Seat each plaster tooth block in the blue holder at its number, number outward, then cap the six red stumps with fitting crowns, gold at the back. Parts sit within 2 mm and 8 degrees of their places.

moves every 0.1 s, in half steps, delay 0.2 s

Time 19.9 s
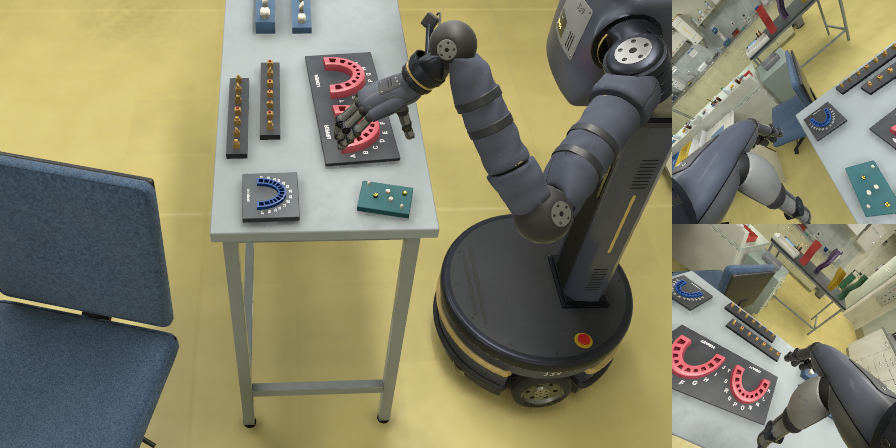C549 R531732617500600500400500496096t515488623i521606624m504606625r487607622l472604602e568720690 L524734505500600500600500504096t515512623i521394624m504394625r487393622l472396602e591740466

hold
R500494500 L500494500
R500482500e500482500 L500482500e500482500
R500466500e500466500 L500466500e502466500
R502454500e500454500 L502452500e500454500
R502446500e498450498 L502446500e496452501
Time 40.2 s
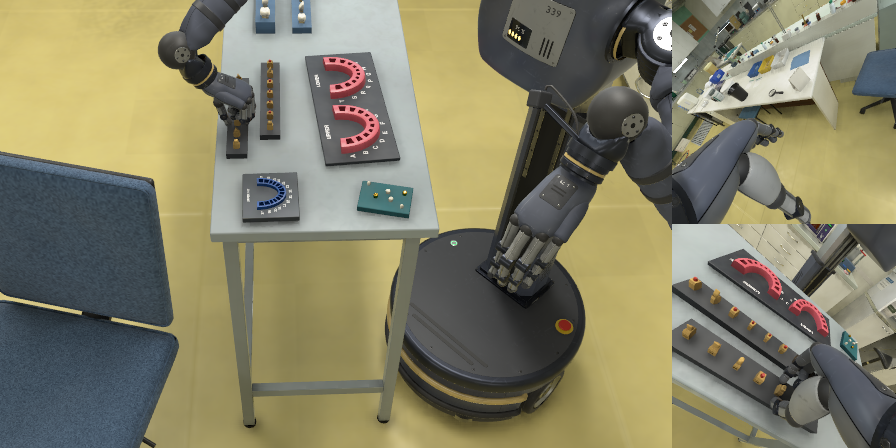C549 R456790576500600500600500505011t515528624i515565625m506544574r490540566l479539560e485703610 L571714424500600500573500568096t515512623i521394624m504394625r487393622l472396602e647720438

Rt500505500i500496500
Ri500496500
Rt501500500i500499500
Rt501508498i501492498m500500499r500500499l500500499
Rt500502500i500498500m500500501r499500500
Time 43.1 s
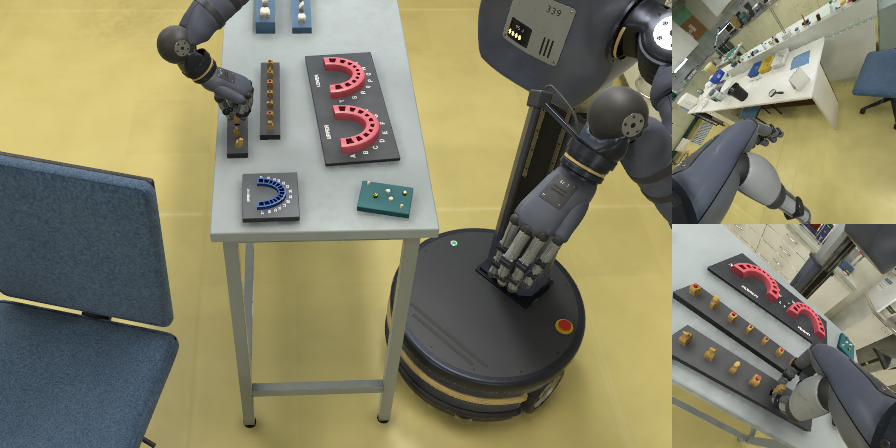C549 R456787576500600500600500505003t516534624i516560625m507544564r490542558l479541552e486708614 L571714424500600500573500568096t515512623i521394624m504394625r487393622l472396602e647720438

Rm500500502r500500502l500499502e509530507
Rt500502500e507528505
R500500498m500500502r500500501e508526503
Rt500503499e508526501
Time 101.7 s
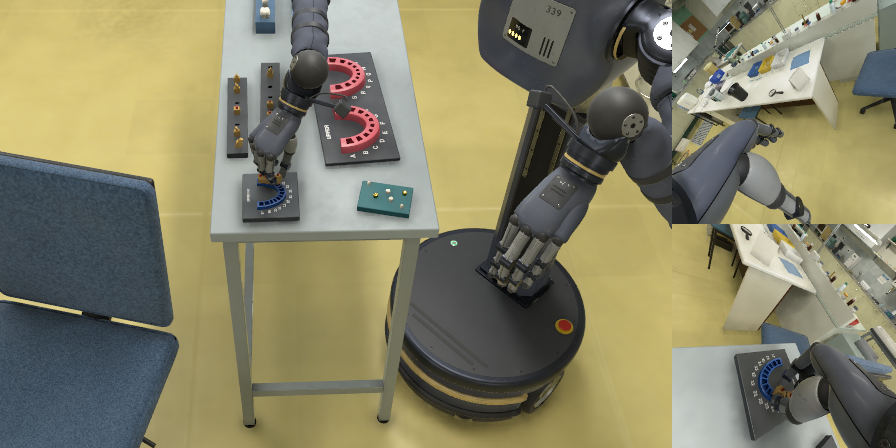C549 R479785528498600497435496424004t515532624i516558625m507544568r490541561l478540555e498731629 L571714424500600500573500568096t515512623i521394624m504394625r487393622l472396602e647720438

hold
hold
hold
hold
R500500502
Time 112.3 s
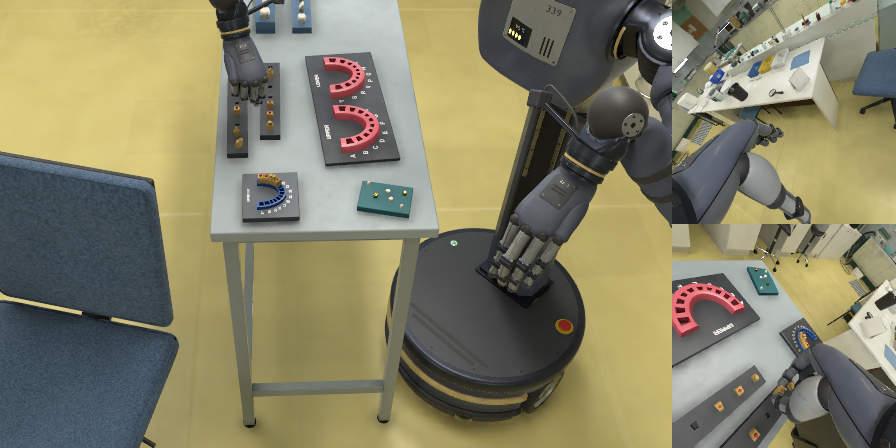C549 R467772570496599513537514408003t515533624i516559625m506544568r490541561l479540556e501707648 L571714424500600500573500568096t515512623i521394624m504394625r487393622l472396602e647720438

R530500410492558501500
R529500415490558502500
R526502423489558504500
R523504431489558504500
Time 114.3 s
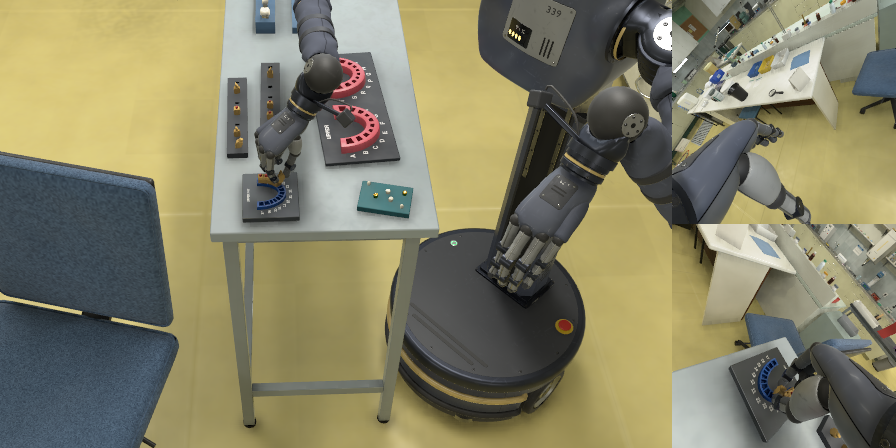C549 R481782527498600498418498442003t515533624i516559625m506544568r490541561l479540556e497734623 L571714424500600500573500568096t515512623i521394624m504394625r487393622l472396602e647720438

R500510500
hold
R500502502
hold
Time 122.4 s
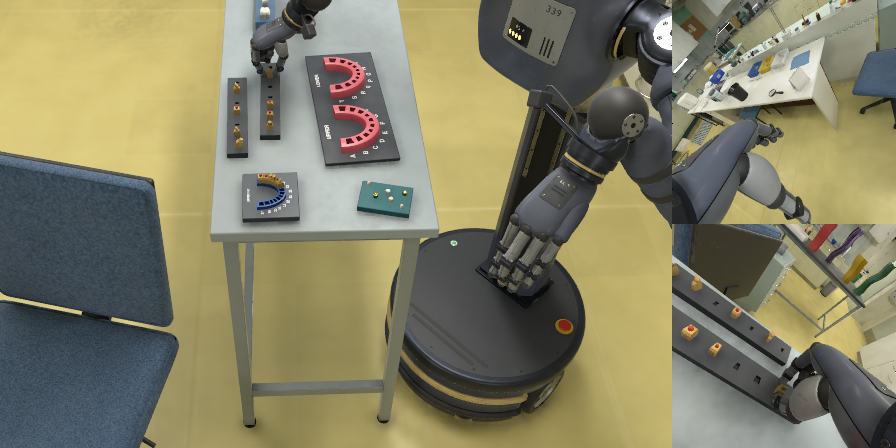C549 R471790617500600500400500495004t515533624i516560626m506544574r490540566l479539560e519680665 L571714424500600500573500568096t515512623i521394624m504394625r487393622l472396602e647720438

R500496500t501512496i502488496m500500497r500500497l501501497
R500490500t501511496i502489496m500500497r500500497
R500482500t501510497i501490497m500500497l500500498
R500482500t501509497i501491497m500500497r500500497l500500498
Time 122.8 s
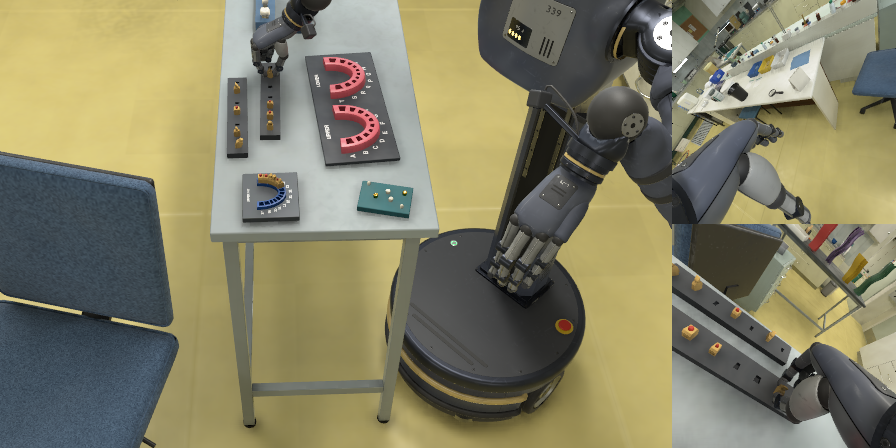C549 R471790617500600500400500495002t515535624i516558625m506544571r490540563l479539557e519679665 L571714424500600500573500568096t515512623i521394624m504394625r487393622l472396602e647720438

Ri501492497m500500497l500500498
R500498500t501508498m500500497r500501497l500501498
Ri501493498m500500497l500501498
Rt501509497i501492497m500500497
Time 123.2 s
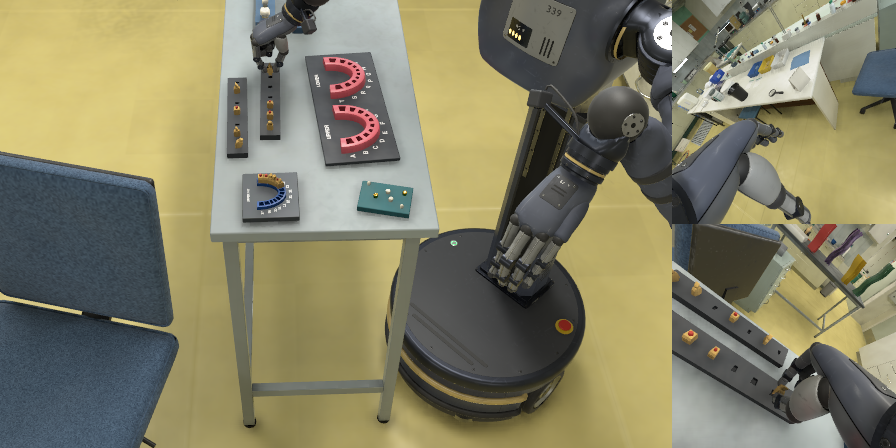C549 R471787617500600500400500495002t515535624i516558625m506544567r491540559l479540554e520677665 L571714424500600500573500568096t515512623i521394624m504394625r487393622l472396602e647720438

R500490500t501508498i501493498r499501499l500501499
R500476498500498500500t501506498i501494498
R502460490500496500500t501505499i501495499r499502500
R504450476500494500500t501504499m500500501l500500501
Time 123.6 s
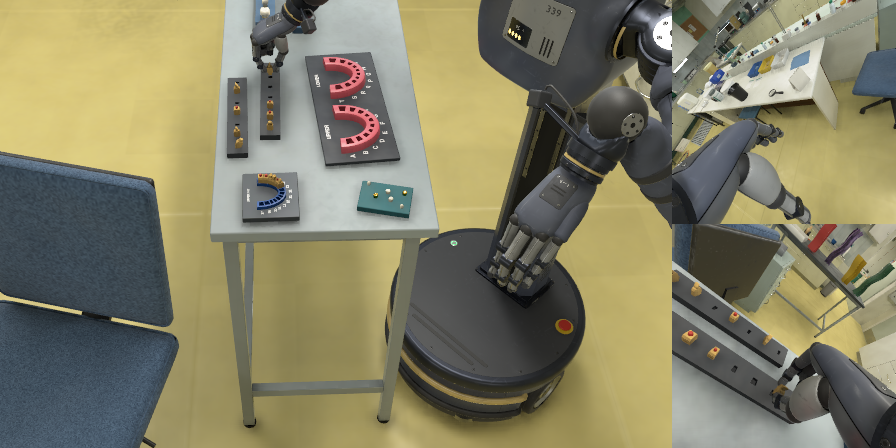C549 R471786617500600500400500495002t515535624i516559625m506544564r490541557l479541552e521677665 L571714424500600500573500568096t515512623i521394624m504394625r487393622l472396602e647720438

R506450458500494502500i500496499m500500502r500500501
R508458436500494502500t500504499m500500503r500499502l501499502
R509468414500494500500m500500503
R512482397500494500500t500503499i500497499r500500502l501499502
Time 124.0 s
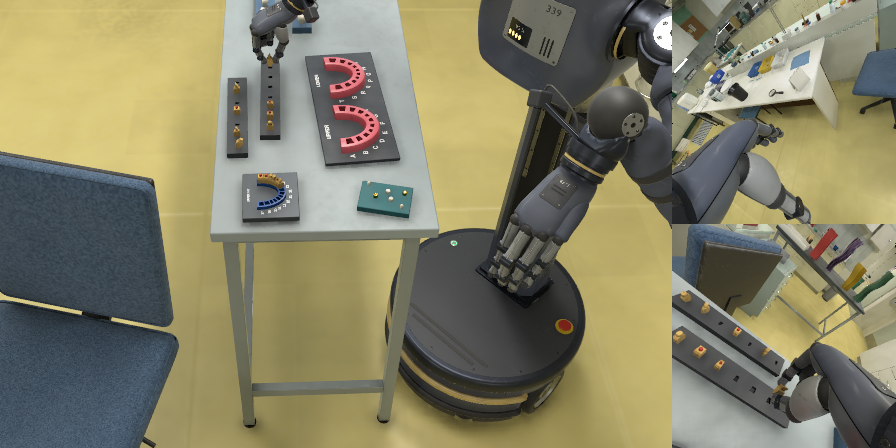C549 R472776612499600500400499491003t515534624i516559625m507544564r490542557l478541552e523671665 L571714424500600500573500568096t515512623i521394624m504394625r487393622l472396602e647720438

R511492386500494500500m500500502
R512498382r500500501
R514500381500496500500
R515500379500494502500
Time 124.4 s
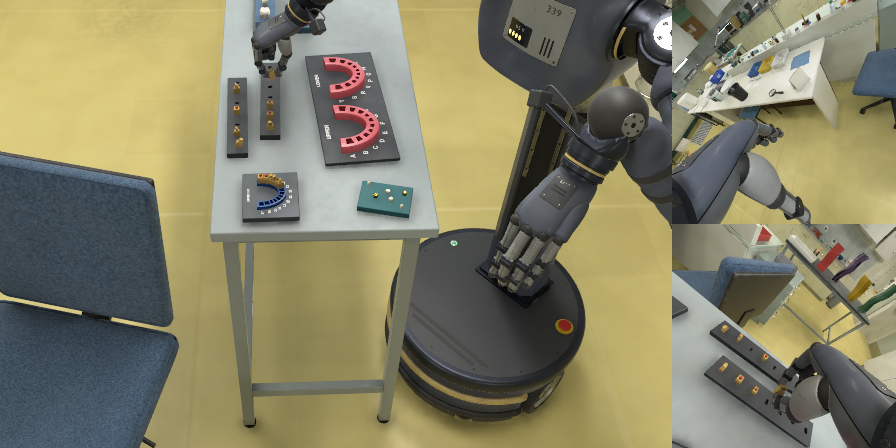C549 R474772591499600500401499487003t515534624i516559625m507544567r490542560l479540554e515682662 L571714424500600500573500568096t515512623i521394624m504394625r487393622l472396602e647720438

R512500380500494502500r500500501l500500501
R512500382500494502500m500500501
R513500387500494502500
R514500393500494502500e469578400
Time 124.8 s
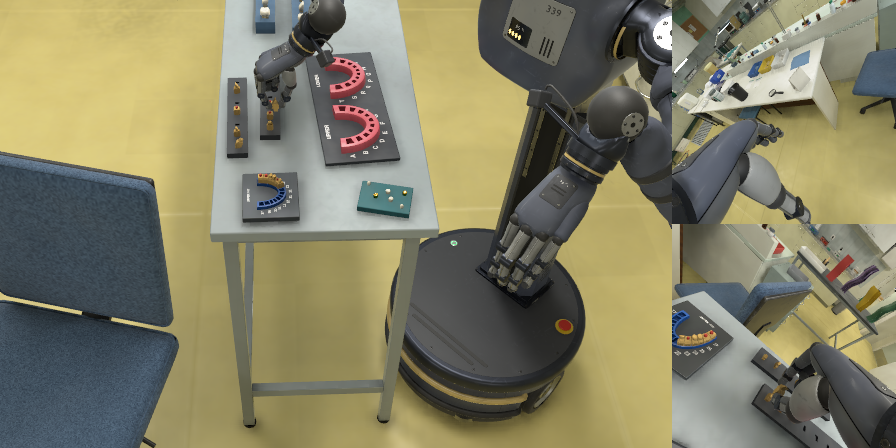C549 R477772566499600500401499483003t515534624i516559625m507544568r490541561l479540555e503708650 L571714424500600500573500568096t515512623i521394624m504394625r487393622l472396602e647720438

R513502403500494502500e476558405
R509502412500494502500
R510506423500494500500
R508514432500494500500
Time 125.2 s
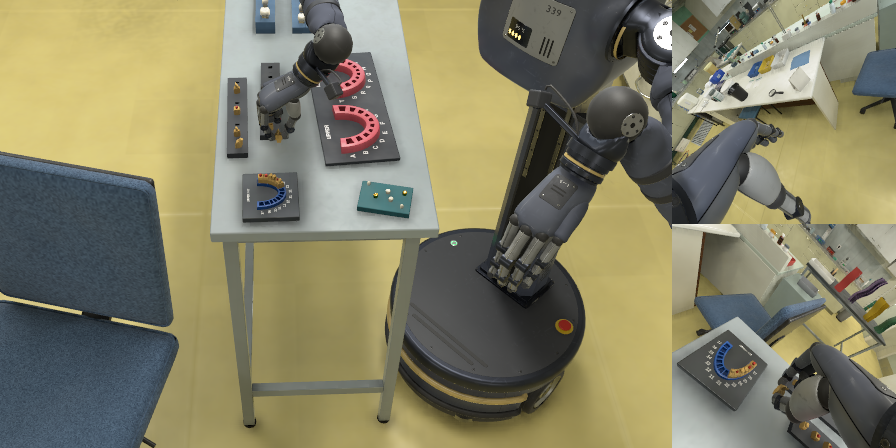C549 R480772542498600500402498479003t515534624i516559625m507544569r490541561l478540555e496726629 L571714424500600500573500568096t515512623i521394624m504394625r487393622l472396602e647720438

R506522446498494502500
R505530464498494502500
R503534480
R501532492
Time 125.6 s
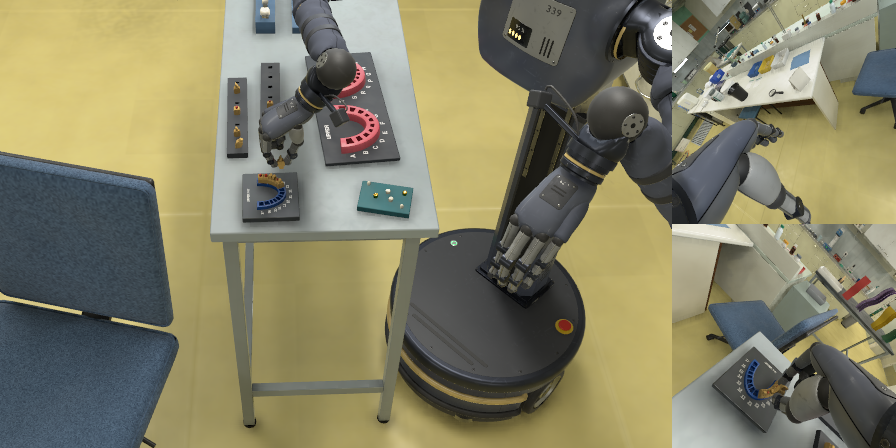C549 R482775527497600500403497474003t515534624i516559625m507544569r490541561l478540556e495733614 L571714424500600500573500568096t515512623i521394624m504394625r487393622l472396602e647720438

R500524498
R500510500500498500500
hold
hold
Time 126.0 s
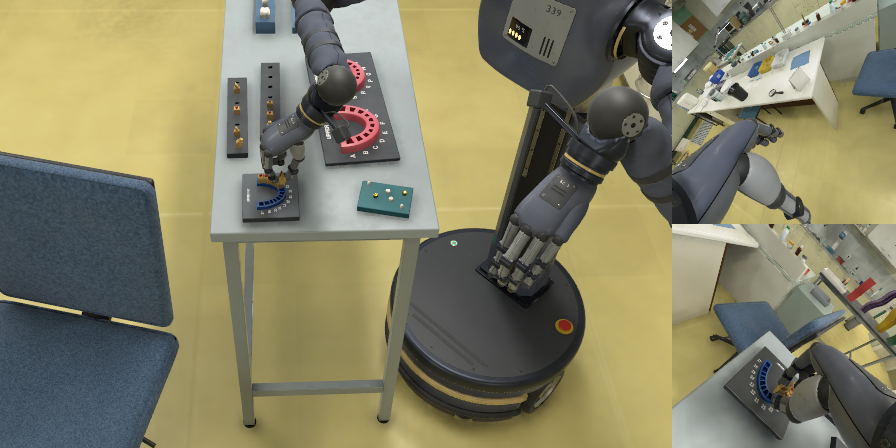C549 R482781525497600499404497473003t515534624i516559625m507544569r490541561l478540556e496736612 L571714424500600500573500568096t515512623i521394624m504394625r487393622l472396602e647720438

hold
R502506502497502504500
R501514504497504508500
R501516504
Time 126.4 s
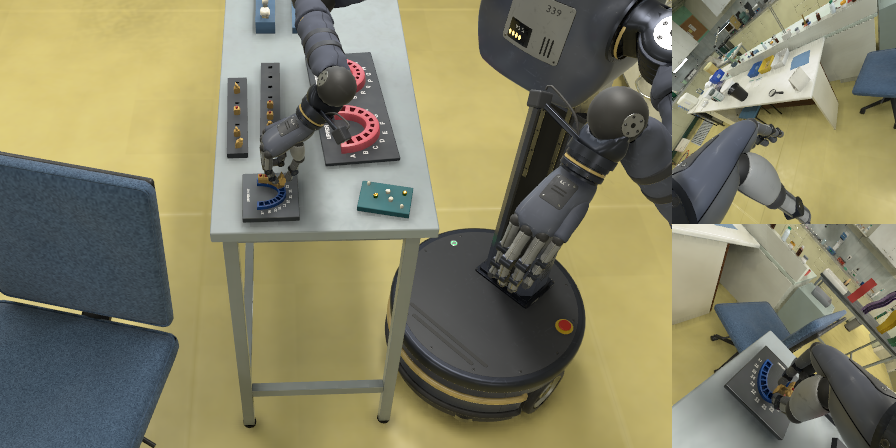C549 R482781525497600499404497472003t515534624i516559625m507544569r490541561l478540556e496736613 L571714424500600500573500568096t515512623i521394624m504394625r487393622l472396602e647720438

R500512500
R500510500
R500508502
hold
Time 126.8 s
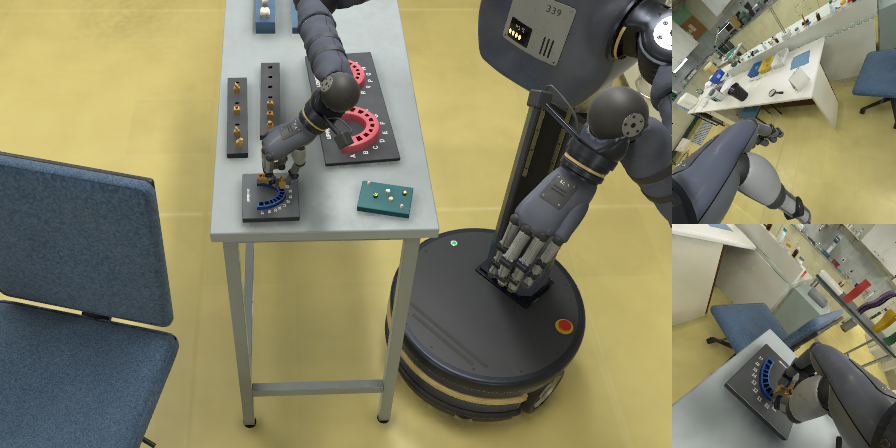C549 R482784525494600498404493474003t515534624i516559625m507544569r490541561l478540556e497738613 L571714424500600500573500568096t515512623i521394624m504394625r487393622l472396602e647720438

R500502502
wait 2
R500502500
R500504500
R502504500e496496499
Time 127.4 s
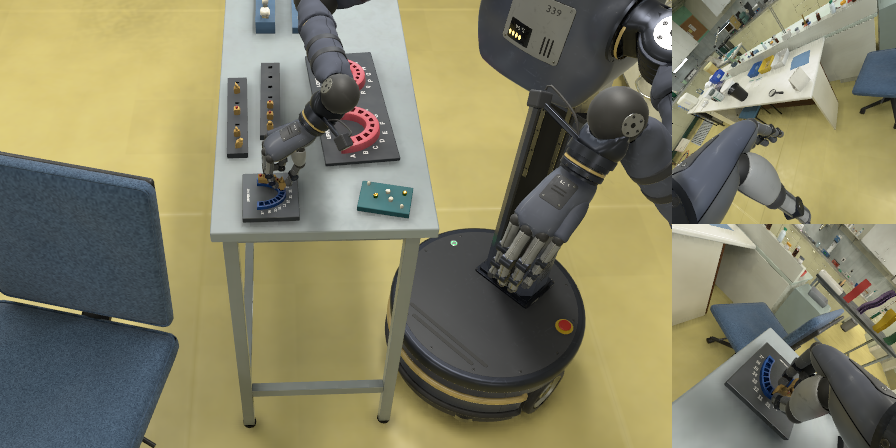C549 R482785525494600498404493474003t515534624i516559625m507544569r490541561l478540556e497738613 L571714424500600500573500568096t515512623i521394624m504394625r487393622l472396602e647720438

R502504500
R500502500
hold
hold
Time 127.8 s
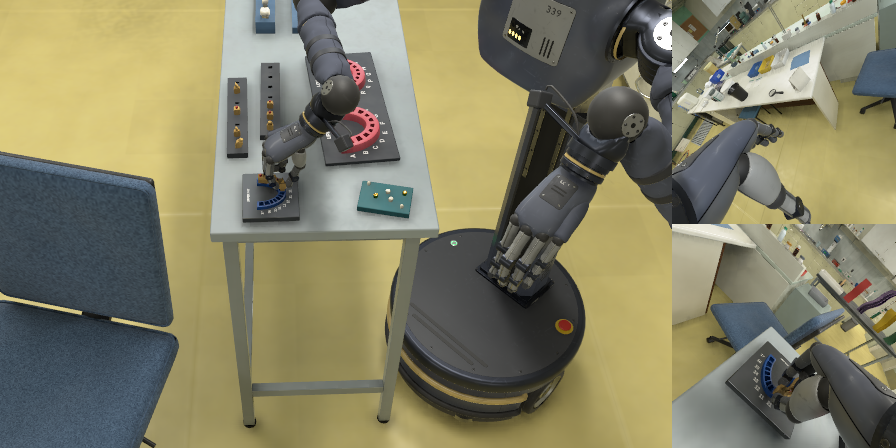C549 R482786525494600498404493474003t515534624i516559625m507544569r490541561l478540556e497738613 L571714424500600500573500568096t515512623i521394624m504394625r487393622l472396602e647720438

R500504500
R500506500
R500506500
R500506500
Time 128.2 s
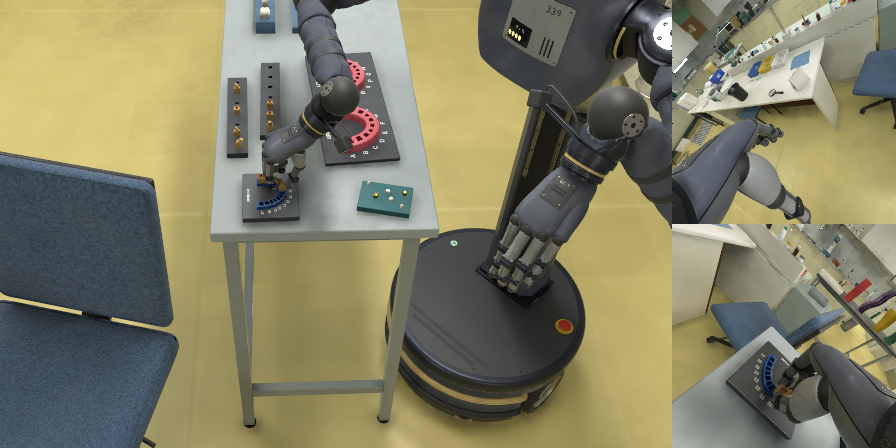C549 R482787525494600498404493474003t515534624i516559625m507544569r490541561l478540556e497738613 L571714424500600500573500568096t515512623i521394624m504394625r487393622l472396602e647720438

hold
hold
hold
Rt500501500i500498500
Rt499500500i500499500
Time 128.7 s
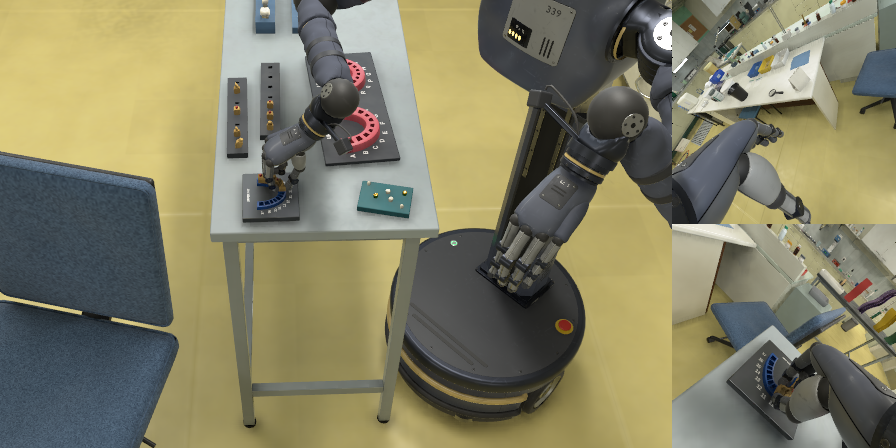C549 R482788525494600498404493474003t515534624i516559625m507544569r490541561l478540556e497738613 L571714424500600500573500568096t515512623i521394624m504394625r487393622l472396602e647720438

Rt500498500i500501500
Rt500497500i500503500
Rt500496500i499504500
Ri499505500
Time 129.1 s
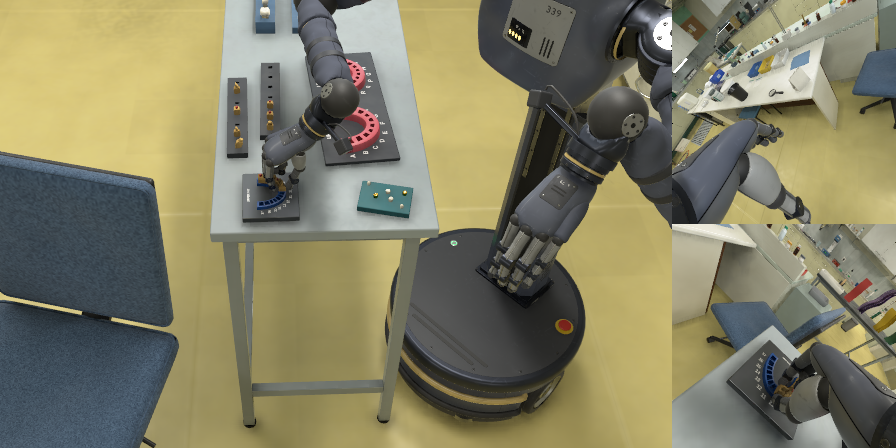C549 R482788525494600498404493474005t515532624i516560626m507544569r490541561l478540556e497738613 L571714424500600500573500568096t515512623i521394624m504394625r487393622l472396602e647720438

Rm500500502r500500502l500500502
Rr500499503
Rt501499500m500500502r500499503
Rm499500502r500500502l500500501
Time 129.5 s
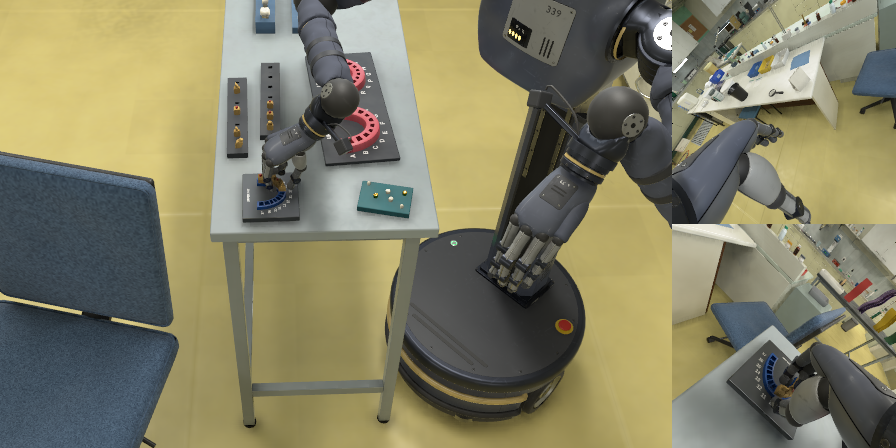C549 R482788525494600498404493474011t514529624i515565626m507544570r490541562l478540557e497738613 L571714424500600500573500568096t515512623i521394624m504394625r487393622l472396602e647720438

Rr500500502l500500501
Rm500500502
hold
Rm500500502l501499501
hold
R500492500
R500478500
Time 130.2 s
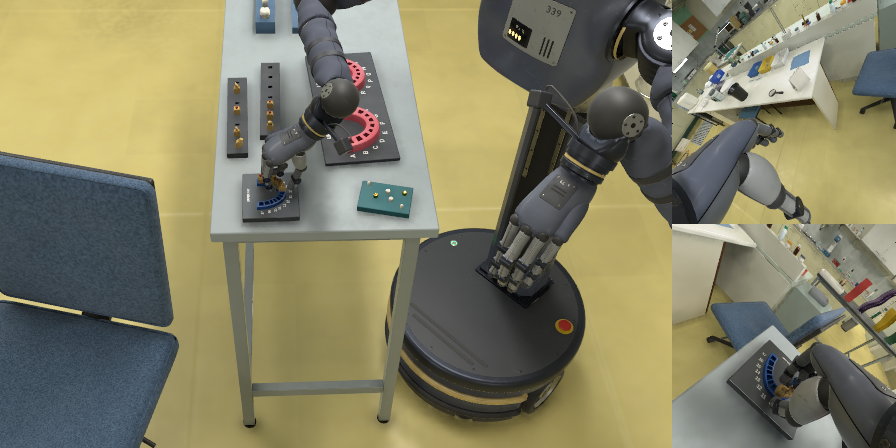C549 R482788525494600498404493474012t515528624i515566626m506544574r490540566l479539559e497738613 L571714424500600500573500568096t515512623i521394624m504394625r487393622l472396602e647720438

R499460504
R497446508500502500500
R490442527500504498500
R482450554500506498500
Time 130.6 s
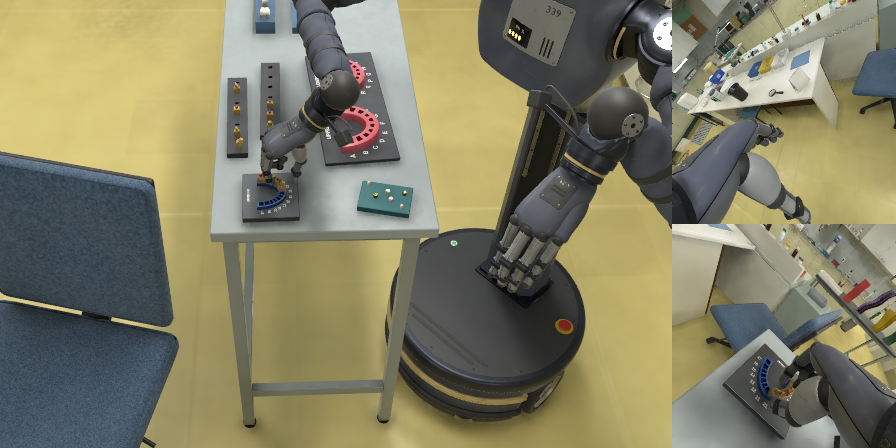C549 R482782526494600498404493474012t515528624i515566626m506544574r490540566l479539559e496737614 L571714424500600500573500568096t515512623i521394624m504394625r487393622l472396602e647720438

R471462581500506498500e498448577
R464478602500506498500e507436598
R460490615500506498500e519426610
R459498619500506498500e530414610
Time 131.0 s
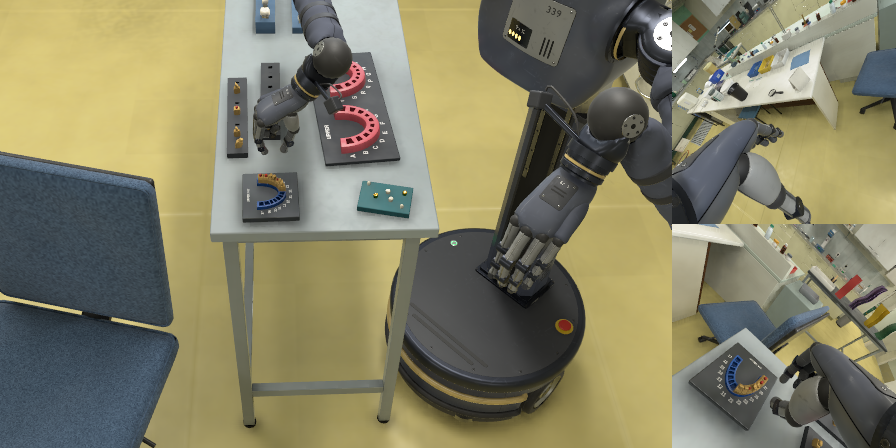C549 R477772539495600498403494478012t515528624i515566626m506544574r490540566l479539559e495729624 L571714424500600500573500568096t515512623i521394624m504394625r487393622l472396602e647720438

R459500621500506498500
R459500621500506498500
R460498617501506496500
R461498611503506496500
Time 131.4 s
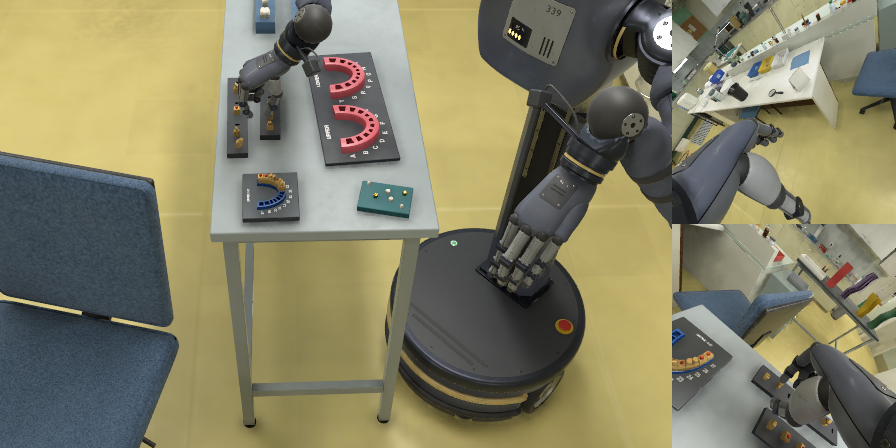C549 R468772565496600499402496482012t515528624i515566626m506544574r490540566l479539559e501711647 L571714424500600500573500568096t515512623i521394624m504394625r487393622l472396602e647720438

R464500604502506498500
R465504594500508498500
R471512583500508498500
R475520571500506498500
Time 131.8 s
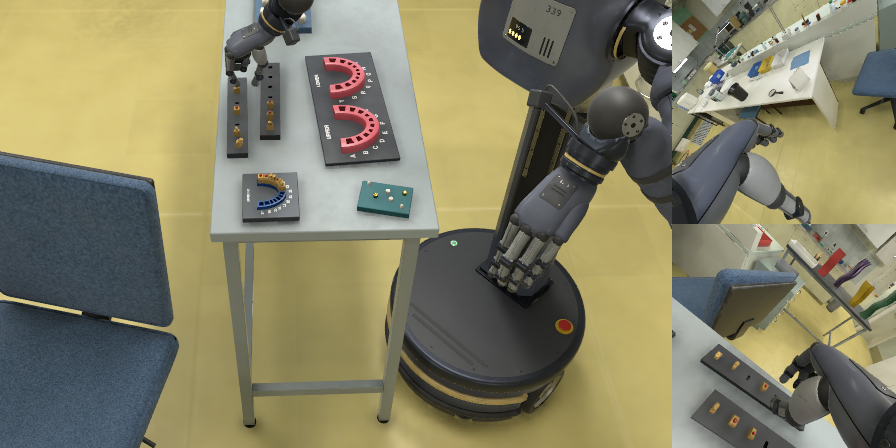C549 R460772588498600500401498487012t515528624i515566626m506544574r490540566l479539559e510690659 L571714424500600500573500568096t515512623i521394624m504394625r487393622l472396602e647720438

R481528556500506498500
R486536540500506500500
R492540523500506500500
R496536510500504498500
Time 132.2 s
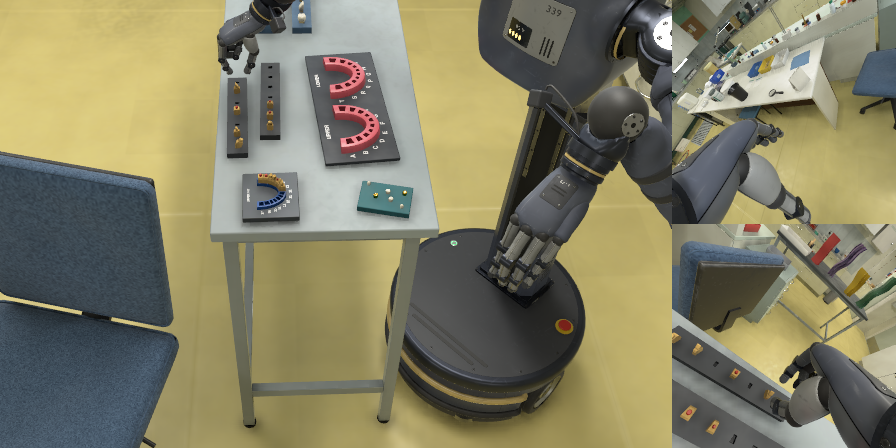C549 R455778603499600500400499492012t515528624i515566626m506544574r490540566l479539559e514683662 L571714424500600500573500568096t515512623i521394624m504394625r487393622l472396602e647720438

R497524504
R500510500502502500500
hold
hold
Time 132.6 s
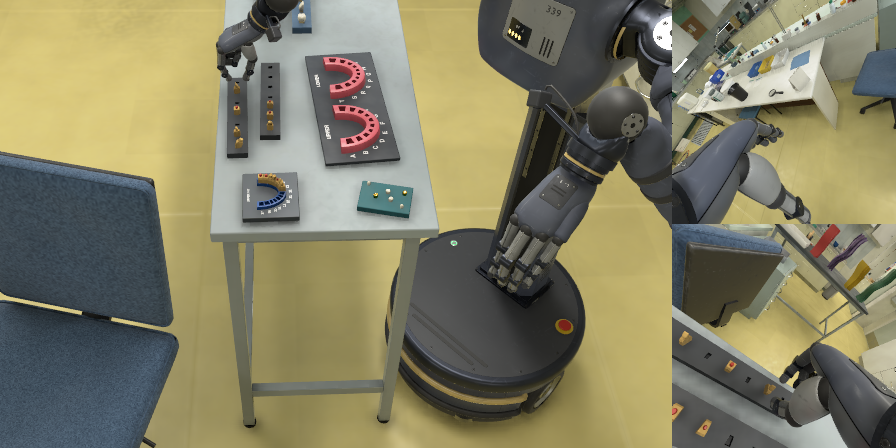C549 R454783605500600500400500494012t515528624i515566626m506544574r490540566l479539559e513686661 L571714424500600500573500568096t515512623i521394624m504394625r487393622l472396602e647720438

hold
R496508497500496500500
R495516493500494500500
R497520493
R497520493
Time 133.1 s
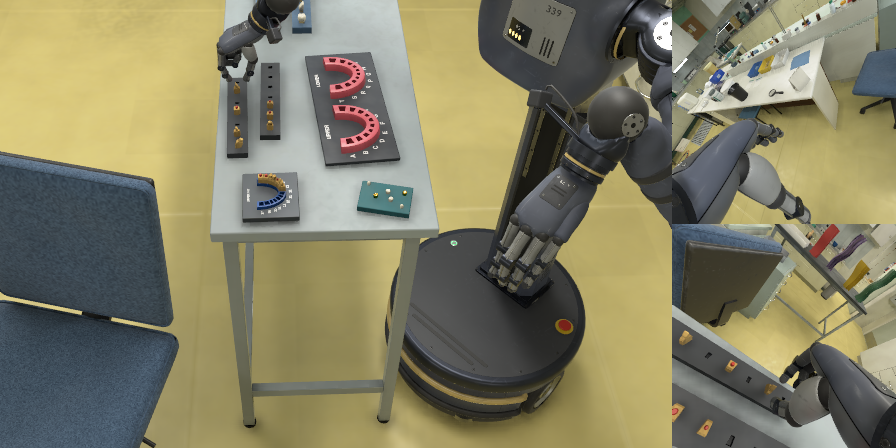C549 R454784604500600500400500494012t515528624i515566626m506544574r490540566l479539559e512687661 L571714424500600500573500568096t515512623i521394624m504394625r487393622l472396602e647720438

R499518496
R500514498
R500510500
R500508500
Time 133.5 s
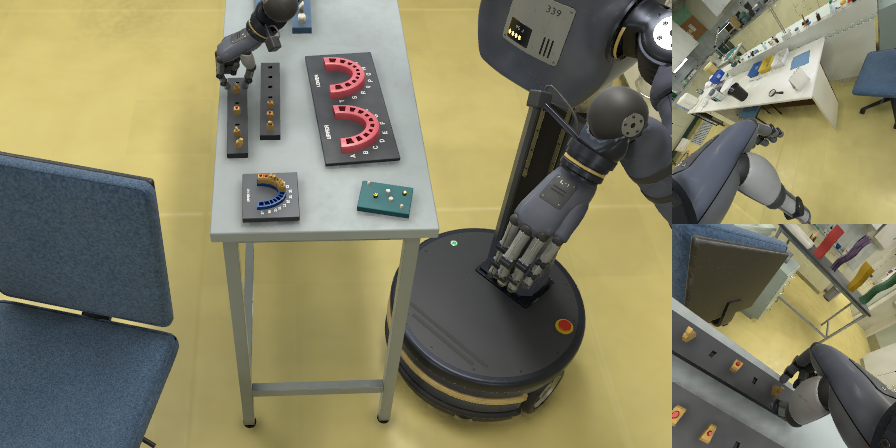C549 R453788603500600500400500492012t515528624i515566626m506544574r490540566l479539559e511691660 L571714424500600500573500568096t515512623i521394624m504394625r487393622l472396602e647720438

hold
hold
hold
Rt500504500i501494500
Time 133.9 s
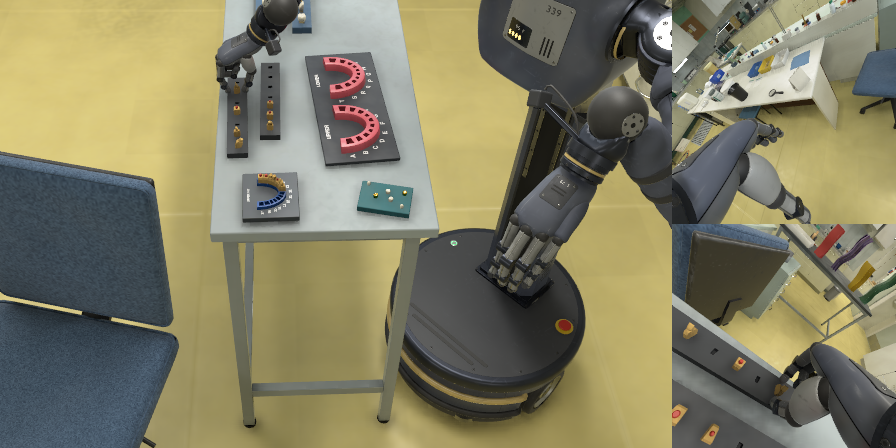C549 R453790603500600500400500492012t515528624i515566626m506544574r490540566l479539559e510691659 L571714424500600500573500568096t515512623i521394624m504394625r487393622l472396602e647720438

hold
Rt500504500i501494499
Rt499500500
Rt500506499i501492498m500500499r500500499
Rt501514495i502485495m500500497r500500497l500500498
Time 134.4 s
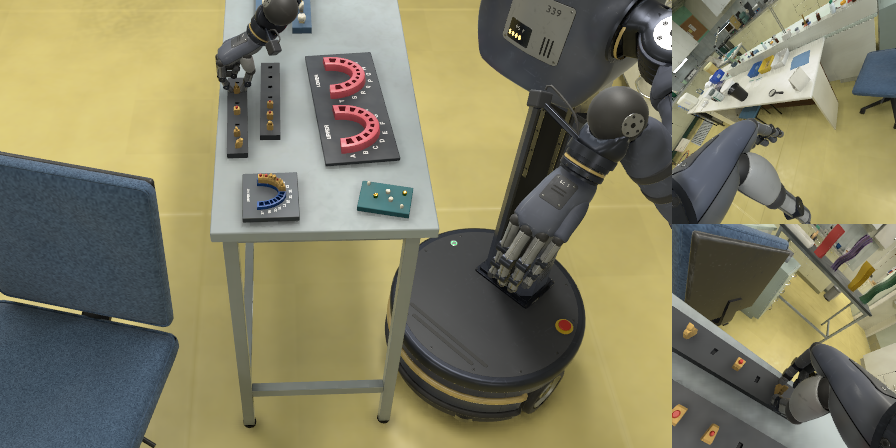C549 R453790603500600500400500492005t515532624i516560625m506544574r490540566l479539559e510691659 L571714424500600500573500568096t515512623i521394624m504394625r487393622l472396602e647720438

Rt503523491i504478490
Ri504480491m500500497r500500497l501500497
R500498500t502519493i504481492m500500497r500500497
R500494500t501517494i503482493m500500497l501501498
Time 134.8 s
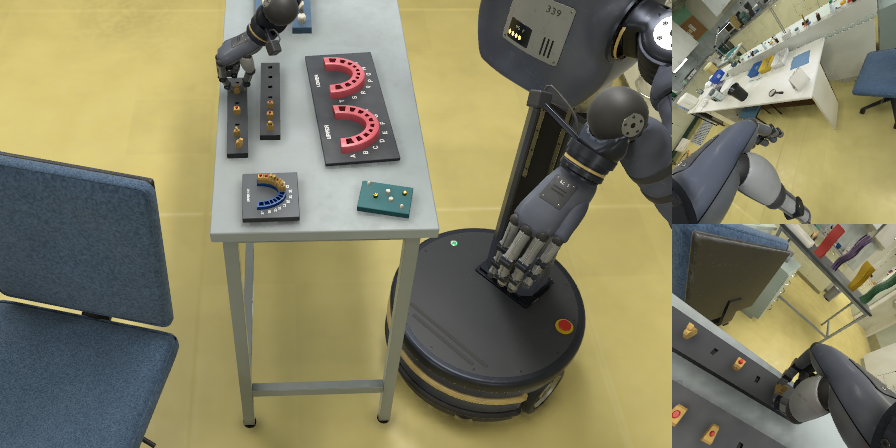C549 R453790603500600500400500492001t515534624i516557625m506544572r490540563l479539557e510691659 L571714424500600500573500568096t515512623i521394624m504394625r487393622l472396602e647720438

R500488500t501516494i501483493m500500497r500500497l500500498
R500482500t500514496i498485494m500500497l500500498
R502484502t502512496i502487495m500500497r500501497l500500498
R502492500t502510497i502488496m500500497r500501497l500501498
